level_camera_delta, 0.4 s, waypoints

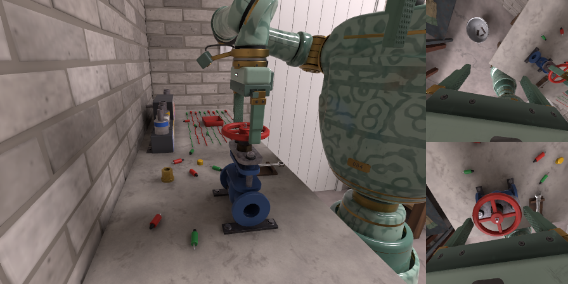R 68 135 444, -1 100 0, -15 0 99, 110. L 198 -22 174, 0 100 0, -48 0 87, 110. Base. Camera 334, 0 35 94, 100 0 0

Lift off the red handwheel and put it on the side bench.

R499500500500500500478 B500500500
